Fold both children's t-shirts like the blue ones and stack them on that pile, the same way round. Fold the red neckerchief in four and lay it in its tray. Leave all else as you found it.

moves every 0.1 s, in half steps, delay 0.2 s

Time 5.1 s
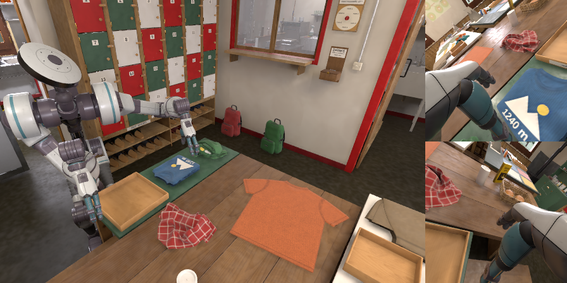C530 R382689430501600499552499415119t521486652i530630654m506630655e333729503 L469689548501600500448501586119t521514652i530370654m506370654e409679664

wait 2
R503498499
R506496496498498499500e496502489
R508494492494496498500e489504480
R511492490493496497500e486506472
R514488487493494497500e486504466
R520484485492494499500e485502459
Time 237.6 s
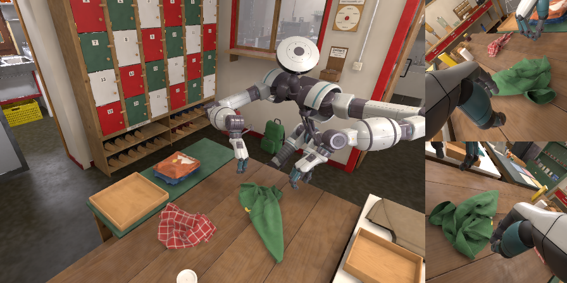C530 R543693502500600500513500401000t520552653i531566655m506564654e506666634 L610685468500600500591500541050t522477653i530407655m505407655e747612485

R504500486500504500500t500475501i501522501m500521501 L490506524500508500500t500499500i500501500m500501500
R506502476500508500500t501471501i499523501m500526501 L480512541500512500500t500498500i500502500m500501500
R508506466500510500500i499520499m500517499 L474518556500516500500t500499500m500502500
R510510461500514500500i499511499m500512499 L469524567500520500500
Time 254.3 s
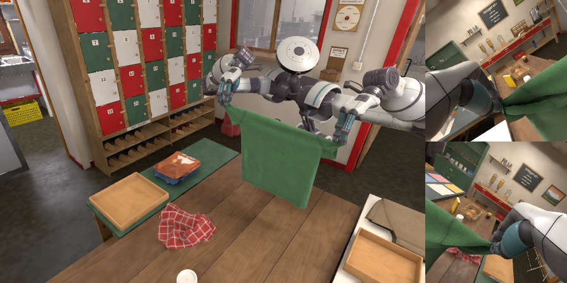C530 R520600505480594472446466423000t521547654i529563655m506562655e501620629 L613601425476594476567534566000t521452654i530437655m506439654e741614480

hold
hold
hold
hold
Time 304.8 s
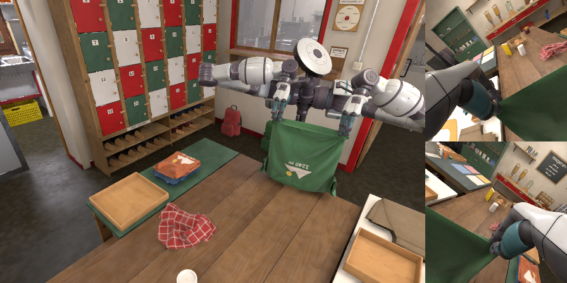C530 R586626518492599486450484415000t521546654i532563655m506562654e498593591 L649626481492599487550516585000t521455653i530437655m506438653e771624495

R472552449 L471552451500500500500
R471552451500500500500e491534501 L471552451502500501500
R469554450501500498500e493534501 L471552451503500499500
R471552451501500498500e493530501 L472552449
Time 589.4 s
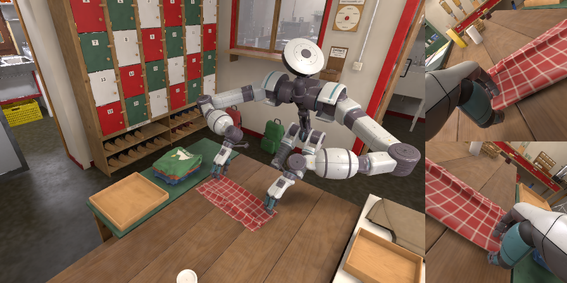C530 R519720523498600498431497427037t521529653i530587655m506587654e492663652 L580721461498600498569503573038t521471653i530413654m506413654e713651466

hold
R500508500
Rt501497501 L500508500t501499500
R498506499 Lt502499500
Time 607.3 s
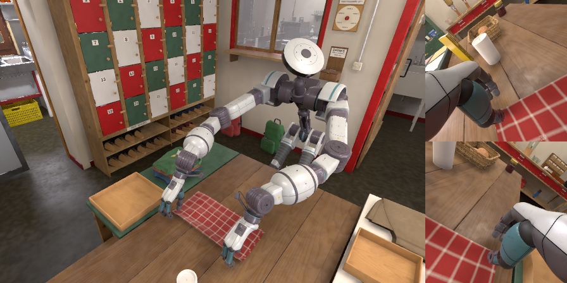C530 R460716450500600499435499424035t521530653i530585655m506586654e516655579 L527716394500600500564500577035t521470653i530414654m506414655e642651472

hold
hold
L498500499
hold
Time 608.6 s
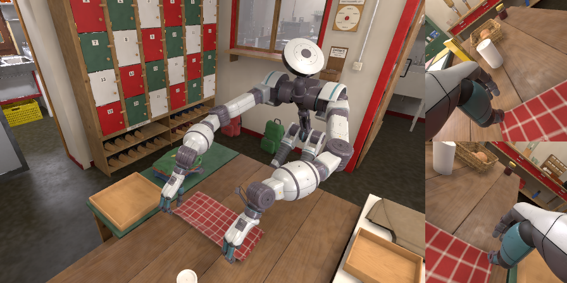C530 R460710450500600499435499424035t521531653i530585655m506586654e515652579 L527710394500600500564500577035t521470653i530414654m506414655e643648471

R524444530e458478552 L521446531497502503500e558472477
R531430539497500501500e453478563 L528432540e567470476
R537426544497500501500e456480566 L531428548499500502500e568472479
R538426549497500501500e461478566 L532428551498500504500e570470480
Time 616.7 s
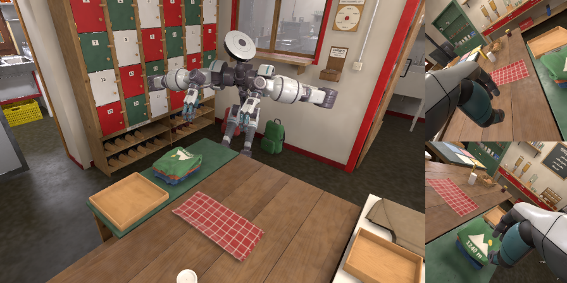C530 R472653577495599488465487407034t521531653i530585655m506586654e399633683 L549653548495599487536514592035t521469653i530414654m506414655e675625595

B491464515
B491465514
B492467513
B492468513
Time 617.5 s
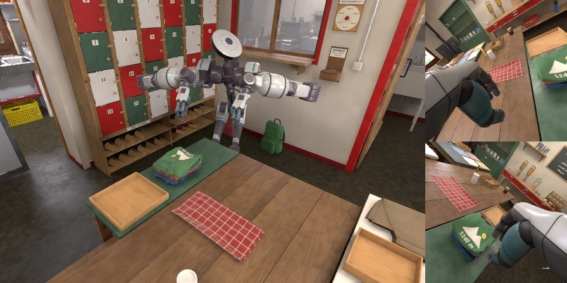C530 R460653587496599487473487405034t521531653i530585655m506586654e378633686 L539654564496599487528514595035t521469653i530414654m506414655e660625621

B493475510
B494477509
B495478509
B495480508
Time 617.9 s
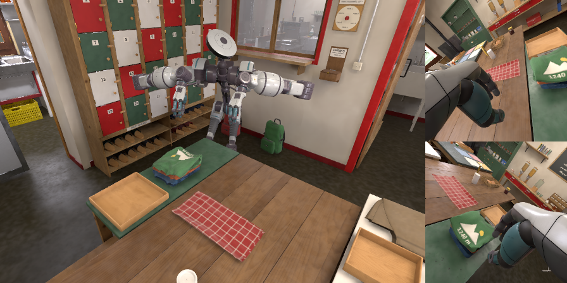C530 R455653590497599487476487404034t521531653i530585655m506586654e370633687 L535653570497599486525514596035t521469653i530414654m506414655e654625631

B495482508
B496484506
B496485506
B496487505
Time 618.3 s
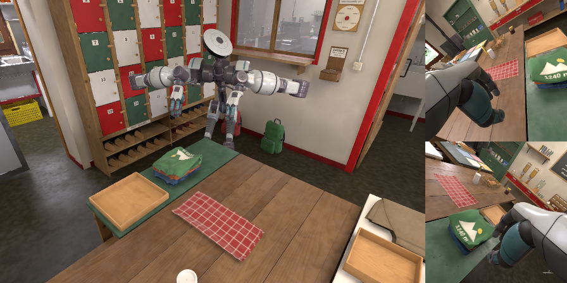C530 R451653593497599487478487403034t521531653i530585655m506586654e364633687 L531653574497599486523514596035t521469653i530414654m506414655e649625638

B497489505
B498491504
B498493503
B499495502
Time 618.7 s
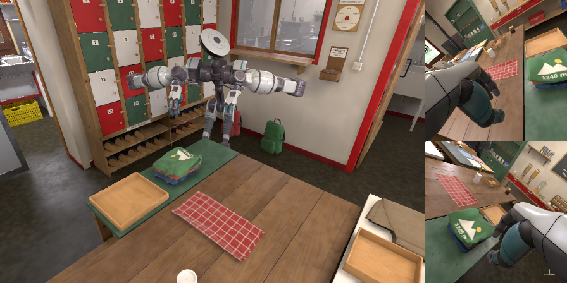C530 R448653594497599487479487403034t521531653i530585655m506586654e360633687 L529653577497599486521514597035t521469653i530414654m506414655e646625643

B499497501
hold
B500498501
B501496502
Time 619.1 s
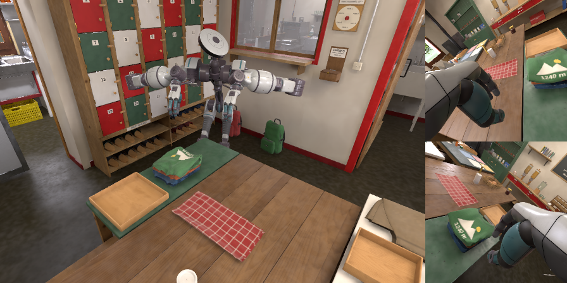C530 R447653595497599487480487403034t521531653i530585655m506586654e359633687 L529653578498599486520514597035t521469653i530414654m506414655e645625645

B502494504
B502491505
B503489507
B503486508
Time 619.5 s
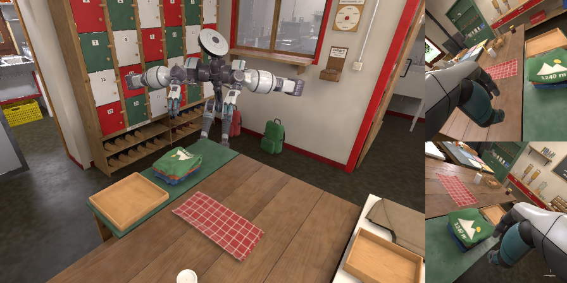C530 R447653594497599487481487403034t521531653i530585655m506586654e358633686 L528653579497599486520514597035t521469653i530414654m506414655e644625645

B504484510
B505482511
B506480513
B506478514
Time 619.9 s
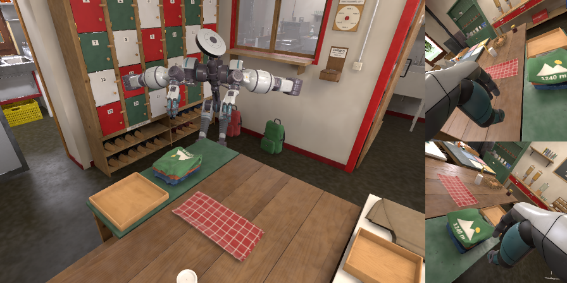C530 R445653593498599487483487402034t521531653i530585655m506586654e354633683 L527653579498599486517514597035t521469653i530414654m506414655e641625648

B506475515
B507473516
B508472518
B508470519
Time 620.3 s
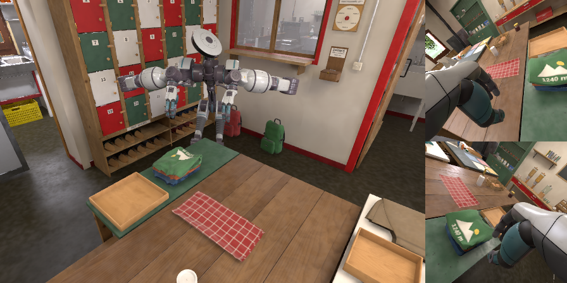C530 R443653589498599487487487402034t521531653i530585655m506586654e348633675 L525654578498599486514514598035t521469653i530414654m506414655e636625653

B508468520
B509467521
B510465522
B510464523
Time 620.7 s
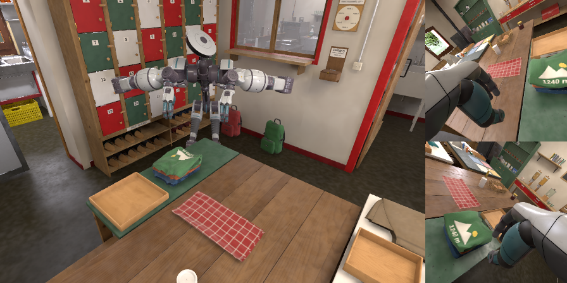C530 R440653584499599487492487401034t521531653i530585655m506586654e340633665 L522654578499599486508514599035t521469653i530414654m506414655e629625658

B510463523
B511462524
B511461524
B511460525
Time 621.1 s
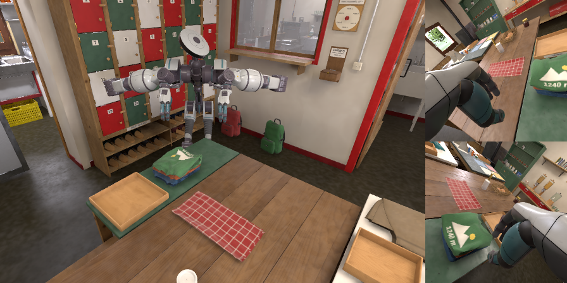C530 R436653579500599487499487401034t521531653i530585655m506586654e331633653 L519653578500599486502514599035t521469653i530414654m506414655e620625665

B511459525
B511459526
B511459526
B511459526
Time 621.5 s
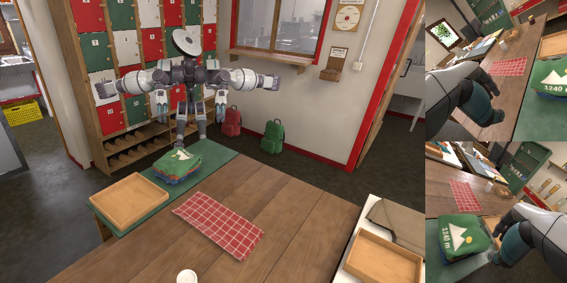C530 R432653572501599487506487401034t521531653i530585655m506586654e322633638 L515653577501599486494514599035t521469653i530414654m506414655e610625671

B512458526
B512459526
B511459526
B511460525
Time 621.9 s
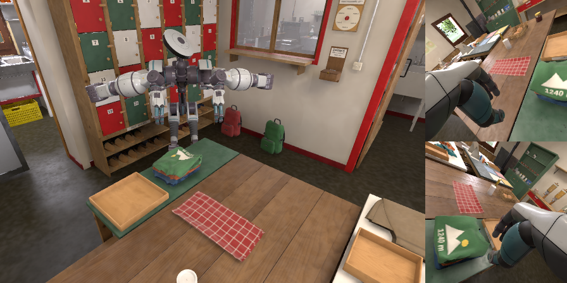C530 R429653565502599487514487402034t521531653i530585655m506586654e315633622 L511653576502599486487514598035t521469653i530414654m506414655e598625677

L502500501 B511460525
B511461524
B510462524
B510463523
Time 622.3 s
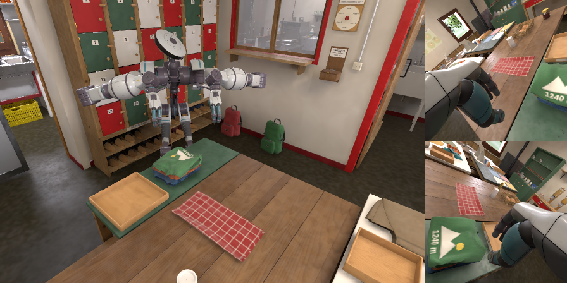C530 R427653557503599487521487403034t521531653i530585655m506586654e308633606 L507653575503599486479514597035t521469653i530414654m506414655e587625682

B510464522
B509466521
B509467521
B509469520
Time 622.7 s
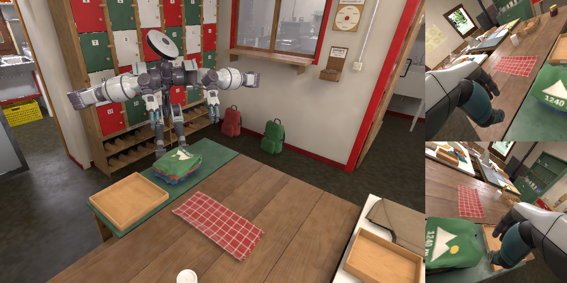C530 R425653550504599487528487405034t521531653i530585655m506586654e303633591 L504653573504599487473514595035t521469653i530414654m506414655e576625686

B508470519
B507472517
B507474516
B506476515
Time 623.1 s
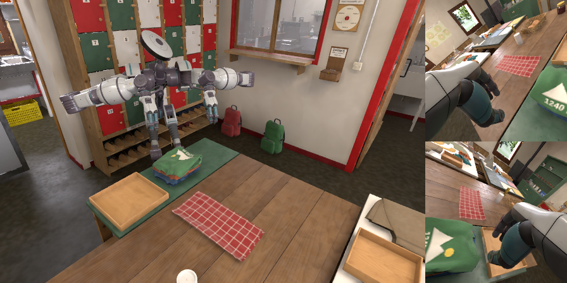C530 R424653544504599487533487407034t521531653i530585655m506586654e300633578 L502654572505599487467514593035t521469653i530414654m506414655e567625689

B506478514
B505481512
B505483510
B504485509
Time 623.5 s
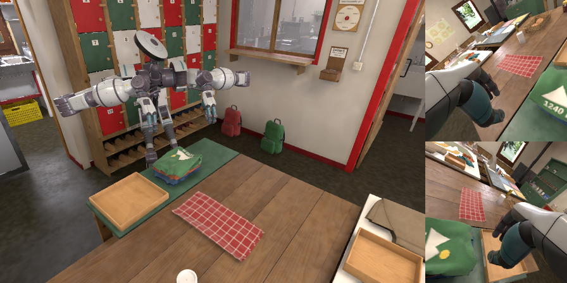C530 R423653540505599488537487408034t521531653i530585655m506586654e298633567 L499653571505599487463514592035t521469653i530414654m506414655e559625690

B503487508
B502490507
B502493505
B502495503
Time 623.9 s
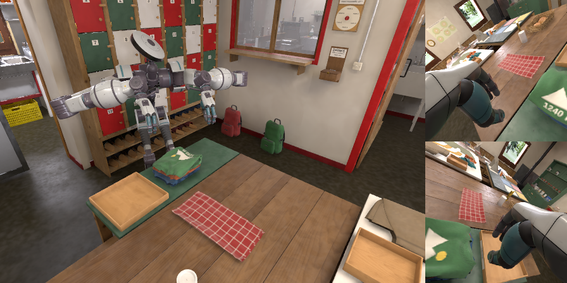C530 R422653536505599488540487409034t521531653i530585655m506586654e297633561 L498654570506599487461514591035t521469653i530414654m506414655e555625691

hold
B500498501
B500497501
B501495502
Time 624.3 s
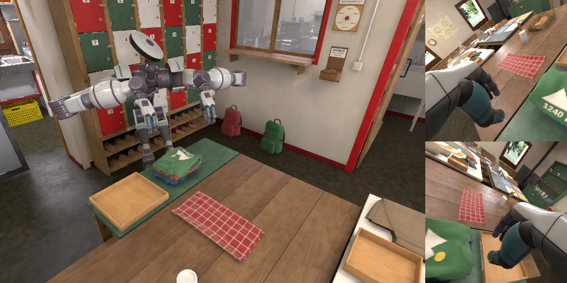C530 R423653535505599488541487410034t521531653i530585655m506586654e296633558 L498654570506599487460514590035t521469653i530414654m506414655e553625691

B502492504
B502490505
B503487506
B503484506
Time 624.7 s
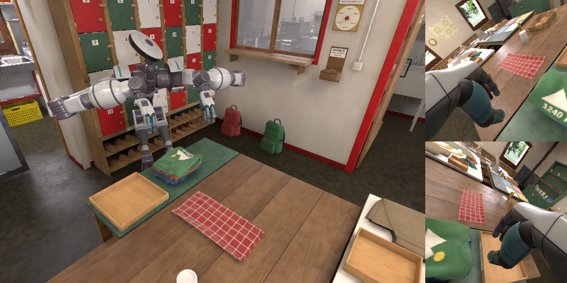C530 R422653535505599488541487410034t521531653i530585655m506586654e296633557 L497653570506599487459514590035t521469653i530414654m506414655e552625691

B504482508
B504480509
B505478510
B506475511
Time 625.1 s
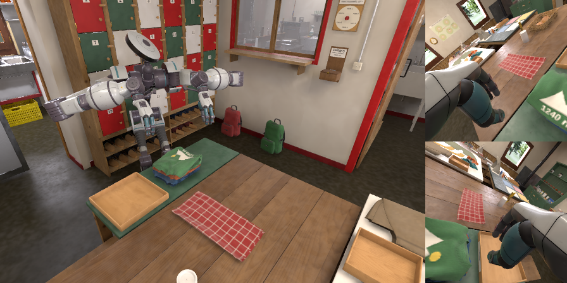C530 R421653532506599488543487411034t521531653i530585655m506586654e294633551 L495654568506599488458514590035t521469653i530414654m506414655e547625691

B506473512
B506471512
B506470513
B507468514
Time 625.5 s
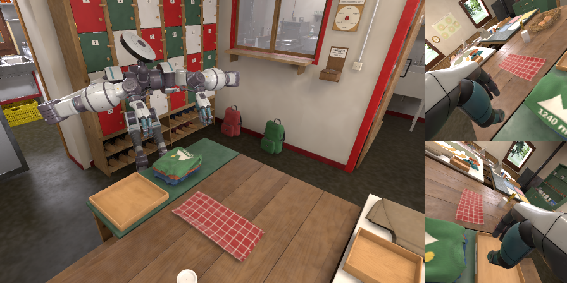C530 R418653527506599488546487412034t521531653i530585655m506586654e290633542 L491654565507599488455514588035t521469653i530414654m506414655e539625690

B508466515
B508465516
B508464516
B508462516
